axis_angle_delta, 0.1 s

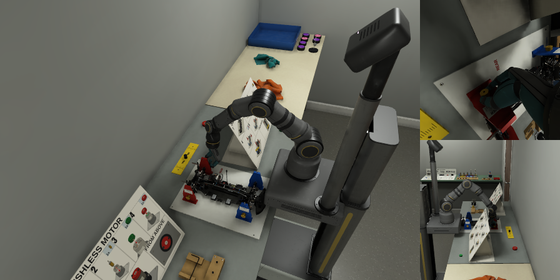R 494 64 48, 55 42 -72, -80 0 -60, 5, tips 13 27 104, 14 52 106, 6 37 60. Base. Camera 68 870 1066, 32 -66 -68, -92 -39 -6

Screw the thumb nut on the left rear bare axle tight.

position: 0.1 -0.1 0.0; rotation: 0.05 1.00 0.00 5.3; gripper: 0.0; thumb: 0.2 2.1 -0.9; index: 0.3 -2.4 -1.1; middle: 0.0 0.0 -0.2
base: 0.0 0.0 0.0
